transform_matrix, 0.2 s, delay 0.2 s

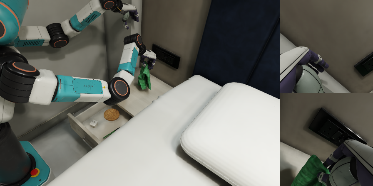R 811 -133 301, 0 0 -100, 97 -24 0, 3, tips 19 39 122, 21 60 122, 4 54 124, -13 50 120, -28 53 107. L 819 0 512, 26 0 -97, -97 0 -26, 60, tips 15 -10 122, 21 -85 123, 4 -85 123, -12 -86 120, -27 -87 105. Camera 28 -778 1035, 55 48 -69, 69 -73 4
right matrix: 0.242 0.970 0.000 0.811 0.970 -0.242 0.000 -0.133 0.000 0.000 -1.000 0.301; gripper: 0.003; thumb: 0.019 0.039 0.122; index: 0.021 0.060 0.122; middle: 0.004 0.054 0.124; ring: -0.013 0.050 0.120; little: -0.028 0.053 0.107
left matrix: -0.001 -0.966 0.258 0.819 -1.000 0.000 -0.002 0.000 0.002 -0.258 -0.966 0.512; gripper: 0.060; thumb: 0.015 -0.010 0.122; index: 0.021 -0.085 0.123; middle: 0.004 -0.085 0.123; ring: -0.012 -0.086 0.120; little: -0.027 -0.087 0.105

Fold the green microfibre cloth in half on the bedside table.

right gripper: 0.000; thumb: 0.016 0.052 0.117; index: 0.021 0.056 0.121; middle: 0.005 0.047 0.121; little: -0.027 0.053 0.107
left thumb: 0.015 -0.009 0.122; ring: -0.013 -0.086 0.120; little: -0.028 -0.086 0.105
